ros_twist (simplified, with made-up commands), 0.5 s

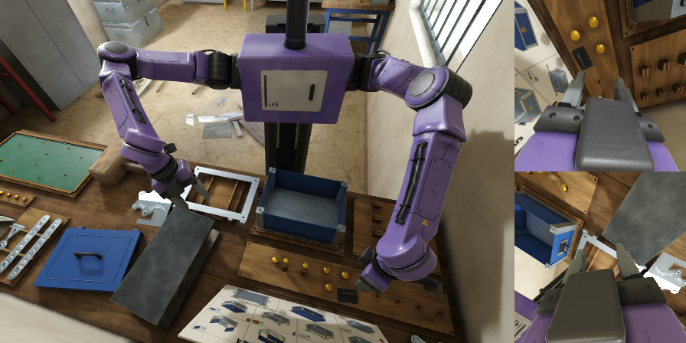R 482 -255 197, 6 35 -93, 44 -85 -29, 56. L 616 209 106, -8 0 -100, -79 61 6, 56. Base. Camera 815 -25 765, -62 -10 -78, -10 99 -4

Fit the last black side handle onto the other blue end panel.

right_twist: {linear: {x: 0.046, y: -0.055, z: 0.054}, angular: {x: -0.49, y: 0.17, z: -0.65}}
right_gripper: {position: 0.056}
left_twist: {linear: {x: 0.039, y: -0.038, z: -0.057}, angular: {x: -0.13, y: 0.05, z: -1.51}}
left_gripper: {position: 0.056}
cmd_vel: {linear: {x: 0.000, y: 0.000}, angular: {z: 0.000}}
